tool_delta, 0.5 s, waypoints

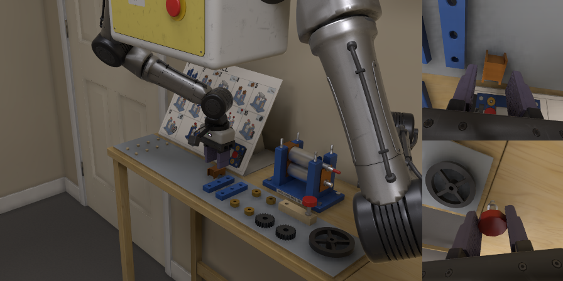R 349 529 872, 0 100 1, 95 0 -32, 34. L 20 612 1261, 0 100 0, -65 0 76, 41. Base. Camera 668, 0 40 92, 100 -1 0

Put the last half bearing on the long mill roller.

R500499500500500499466 L499501516500500500500 B500500500
